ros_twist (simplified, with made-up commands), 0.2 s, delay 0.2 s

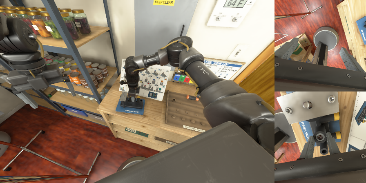R 543 -149 952, 0 0 -100, 88 -48 0, 32. L 436 196 1232, -10 11 -99, 25 -96 -13, 110. Head -20 48. Camera 124 -27 1511, 63 -23 -74, -34 -94 0

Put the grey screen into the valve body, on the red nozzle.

right_twist: {linear: {x: 0.000, y: 0.000, z: 0.045}, angular: {x: 0.00, y: 0.00, z: 0.00}}
right_gripper: {position: 0.032}
left_twist: {linear: {x: 0.000, y: 0.000, z: 0.000}, angular: {x: 0.00, y: 0.00, z: 0.00}}
left_gripper: {position: 0.110}
head: {pan: 0.00, tilt: 0.00}
